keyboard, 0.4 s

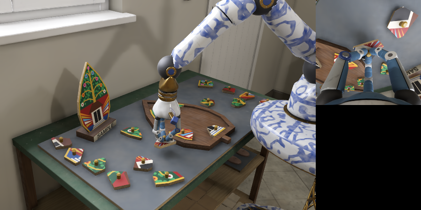R 56 576 895, 1 100 0, -96 1 28, 7, tips 0 -11 146, 10 6 146, -10 6 146. Base. Camera 653, 3 45 89, 100 -6 0

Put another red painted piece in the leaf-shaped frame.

> d26 r12 w22 e7 x7
